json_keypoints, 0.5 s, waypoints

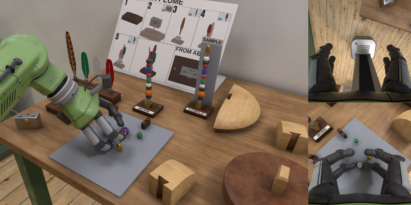R 533 -258 29, 31 -55 -78, -87 -49 0, 20, tips 18 -18 131, 18 18 130, -18 18 130, -18 -18 130. L 381 76 127, 0 0 -100, 0 -100 0, 126, tips 18 74 147, 18 -74 147, -18 -74 147, -18 74 147. Base. Camera 121 -459 405, 82 23 -53, 29 -96 3
{"right": {"points": [496.2, -191.6, 121.9, 550.6, -247.8, 28.8, 516.1, -267.4, 28.9], "thumb": [18.4, -17.9, 130.7], "index": [18.4, 17.8, 130.5], "middle": [-18.4, 17.6, 130.4], "ring": [-18.4, -17.7, 130.5]}, "left": {"points": [381.3, 76.0, 247.1, 381.1, 3.0, 127.0, 381.1, 149.1, 127.1], "thumb": [18.4, 74.0, 146.6], "index": [18.4, -74.1, 146.5], "middle": [-18.4, -74.1, 146.5], "ring": [-18.4, 74.1, 146.5]}, "base": [0.0, 0.0, 0.000]}

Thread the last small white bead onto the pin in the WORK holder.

{"right": {"points": [496.8, -191.7, 109.5, 545.5, -251.2, 16.4, 522.9, -264.1, 16.4], "thumb": [18.4, -10.7, 130.7], "index": [18.4, 9.9, 130.5], "middle": [-18.4, 11.6, 130.4], "ring": [-18.4, -11.7, 130.5]}, "left": {"points": [381.6, 75.9, 247.0, 381.2, 3.0, 126.9, 381.2, 149.1, 127.1]}, "base": [-0.1, 0.0, 0.000]}
